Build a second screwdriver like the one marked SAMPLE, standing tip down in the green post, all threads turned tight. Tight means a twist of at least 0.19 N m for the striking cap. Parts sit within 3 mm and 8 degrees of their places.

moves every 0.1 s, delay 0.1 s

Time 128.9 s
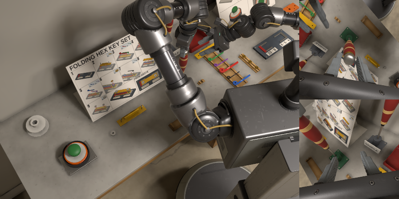C559 R559790486424565499499500600055e674747486 L539769464500600500468500405036e498676422

L500500499500441500500
L500499500500440500500
L500500500500440500500e497504502
L500500500500441500500
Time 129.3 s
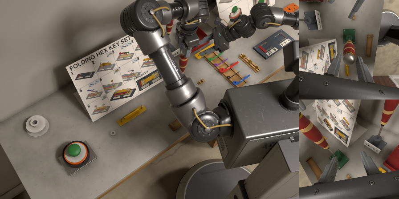C559 R559790486424565499499500600055e674747486 L539769464500600500548500412036e496678423

L500500500500441500500
L500499500501441500500e497504501
L500500500501441500500
L500500499500441500500
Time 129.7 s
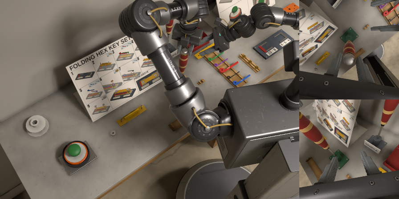C559 R559790486424565499499500600055e674747486 L539769464500600500597500475036e495680424

L500500500500440500500e498503502
L500499500500440500500
L500500500500441500500
L501500499500441500500e498504502
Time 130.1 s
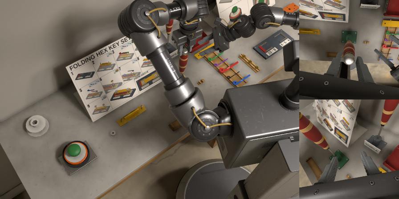C559 R559790486424565499499500600055e674747486 L539768464500600500584500554036e494681425

L500500500500441500500
L500499500500441500500
L500500500500440500500e498504502
L500500500500441500500
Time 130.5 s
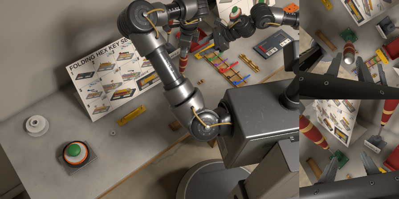C559 R559790486424565499499500600055e674747486 L539768464500600500517500599036e493684425

L500500500500441500500e503494497
L500500500500441500500
L501499499500441500500e502496498
L501499499500441500500
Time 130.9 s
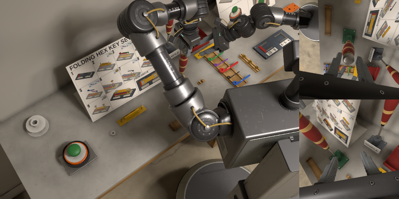C559 R559790486424565499499500600055e674747486 L539768464500600500439500580036e494683425

L500499500500441500500
L499500500500450500500
L500500500500466500500e499501500
L500500500500482500500
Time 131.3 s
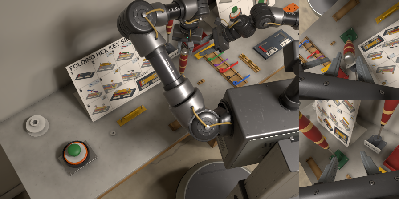C559 R559790486424565499499500600055e674747486 L539768464500600500401500514036e493684426

L501500500500493500500
hold
hold
L500500500500500500464
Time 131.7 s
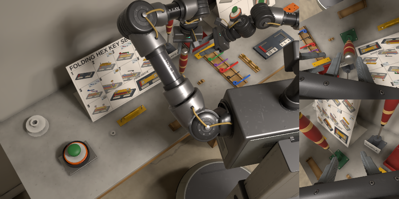C559 R559790486424565499499500600055e674747486 L540768464500600500400500497036e493684426

hold
hold
hold
L500500499500512500500
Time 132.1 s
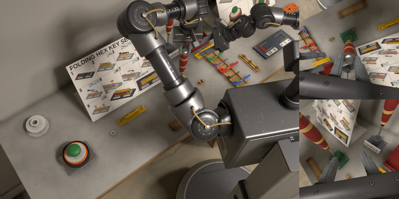C559 R559790486424565499499500600055e674747486 L539768464500600500400500497025e493684426

L500500499500533500500
L500501500500550500500e501496498
L500501500500555500500
L500502500500556500500
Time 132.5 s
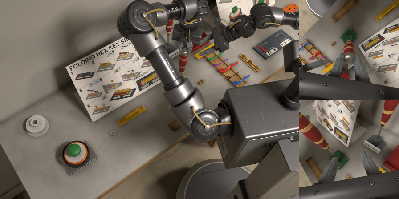C559 R559790486424565499499500600055e674747486 L539768464500600500406500535025e493684425

L500502500500556500500e502497498
L500502500500556500500
L500503500500557500500
L500503500500556500500e502496499
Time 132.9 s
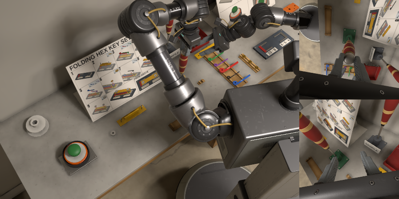C559 R559790486424565499499500600055e674747486 L540768464500600500458500591025e494682425

L499503500500556500500
L499503500500556500500
L499503500500556500500e502497498
L499503500500557500500
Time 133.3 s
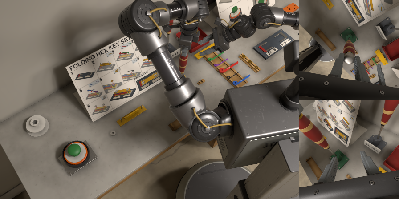C559 R559790486424565499499500600055e674747486 L540768464500600500534500594025e495680424

L500503500500557500500
L500503501500556500500e504496499
L500503501500556500500
L500503501500557500500
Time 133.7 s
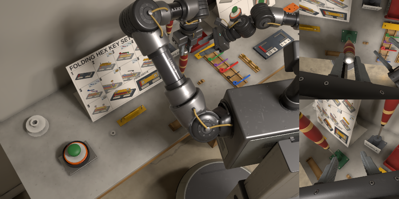C559 R559790486424565499499500600055e674747486 L540768464500600500590500543025e496679423

L500503501500556500500
L500503501500556500500e503496499
L500503500500556500500
L500503500500557500500
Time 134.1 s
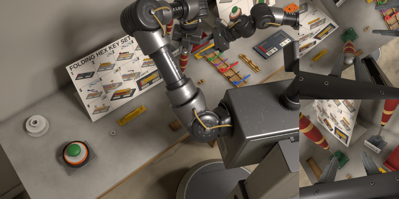C559 R559789486424565499499500600055e674747486 L539769464500600500594500467025e497677422

L500503501500556500500e504496499
L500503501500556500500
L500503501500556500500e498504502
L500503500500556500500
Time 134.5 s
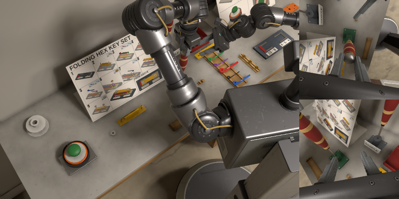C559 R559790486424565499499500600055e674747486 L539769464500600500544500410025e499675422

L500503501500557500500
L500503500500557500500
L500503500500557500500
L500503500500557500500
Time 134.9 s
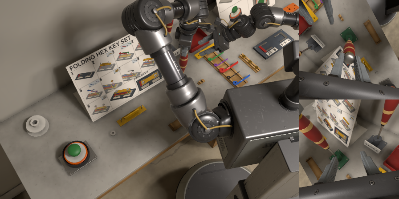C559 R559790486424565499499500600055e674747486 L539769464500600500468500405025e498676422

L500503500500556500500e504495499
L500503500500545500500
L500503500500524500500
hold
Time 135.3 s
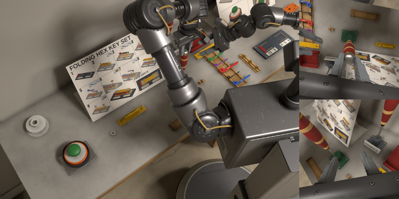C559 R559789486424565499499500600055e674747486 L539769464500600500413500452025e500674421

hold
hold
L500503500500500500511
hold
hold
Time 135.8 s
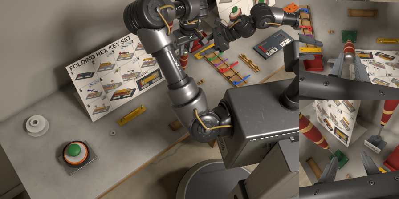C559 R559790486424565499499500600055e674747486 L539769464500600500409500458025e500674421

hold
L500499500500487500500
L500499500500465500500
L500499500500448500500
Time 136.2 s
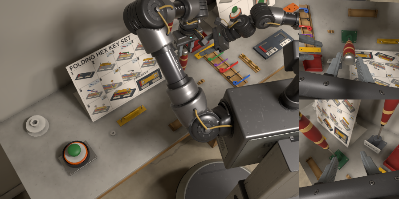C559 R559790486424565499499500600055e674747486 L539769464500600500412500453036e500674422

L500500500501442500500e497503501
L500500500501441500500
L500500499500441500500
L501499499500441500500
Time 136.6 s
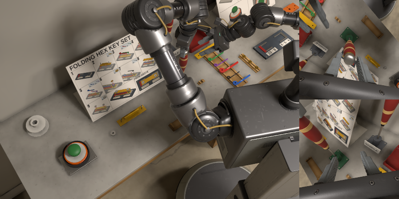C559 R559790486424565499499500600055e674747486 L539769464500600500468500405036e498676422

L500499500500441500500e498503501
L500500500500440500500
L500500500500441500500
L500500500501441500500e497504501
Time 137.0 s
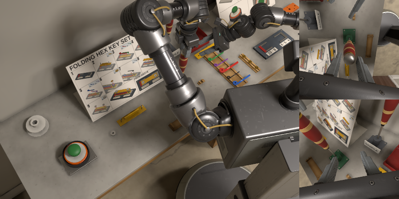C559 R559790486424565499499500600055e674747486 L539769464500600500548500412036e497678423

L500500500501440500500
L500499500500440500500
L500499500500441500500e497504502
L500500500500441500500
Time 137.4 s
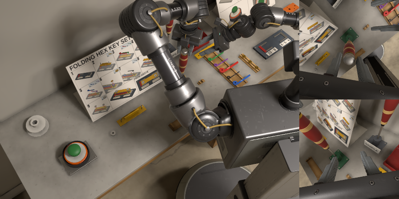C559 R559790486424565499499500600055e674747486 L539769464500600500597500475036e495680424

L500500499500441500500
L501500500500441500500e498504502
L500500500500441500500
L500500500500441500500
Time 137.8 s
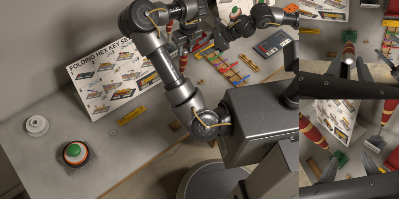C559 R559790486424565499499500600055e674747486 L539769464500600500584500554036e494682425

L500500500500441500500e498503501
L500500500500441500500
L500499500500441500500
L500499499500440500500e498504502
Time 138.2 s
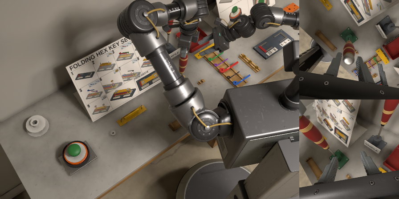C559 R559790486424565499499500600055e674747486 L539769464500600500518500598036e493683425

L500500500500441500500e501498500
L500500499500441500500e504493498
L501499500500441500500
L501499500500441500500e500500500
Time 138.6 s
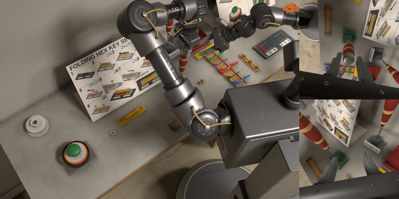C559 R559790486424565499499500600055e674747486 L539769464500600500440500580036e493683425

L500500500500440500500
L500500500500450500500
L500500500500467500500
L500500499500482500500
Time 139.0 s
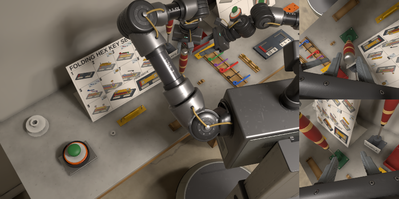C559 R559790486424565499499500600055e674747486 L539769464500600500401500514036e493684426

L500500499
hold
hold
L500500500500500500464
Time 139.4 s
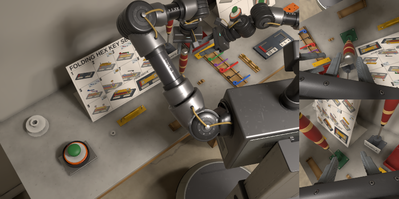C559 R559790486424565499499500600055e674747486 L539769464500600500400500498036e493684426

hold
hold
hold
L500500500500512500500
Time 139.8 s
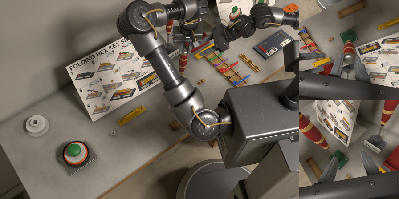C559 R559790486424565499499500600055e674747486 L539769464500600500400500498026e493684426

L500500500500533500500e502496498
L500501500500549500500
L500502500500556500500e503495497
L500502500500556500500
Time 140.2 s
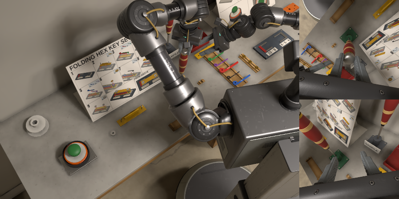C559 R559790486424565499499500600055e674747486 L539769464500600500410500544026e493683425

L500502500500556500500
L500503500500556500500e502497499
L500503500500557500500
L500503500500556500500
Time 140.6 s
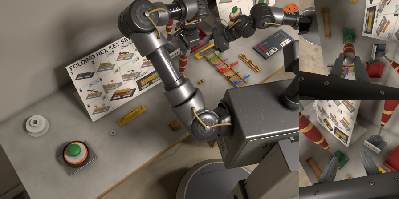C559 R559790486424565499499500600055e674747486 L539769464500600500467500594026e494682425

L500503500500557500500e503497499
L500503500500556500500
L500503500500556500500
L500503500500556501500e503496500
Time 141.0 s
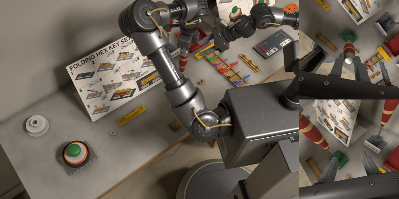C559 R559790486424565499499500600055e674747486 L539769464500600500543500590026e495680424

L500503500500557501500
L500503500500556500500
L500503500499556500500e503497498
L499503500499557500500
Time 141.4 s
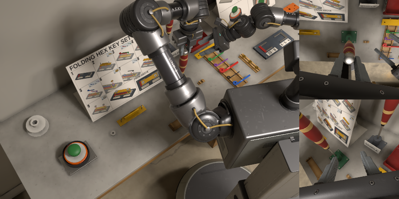C559 R559790486424565499499500600055e674747486 L540769464500600501594500534026e496679423

L500503500500557500500
L500503500500556500500e503496499
L500503501500556500500
L500503500500557500500
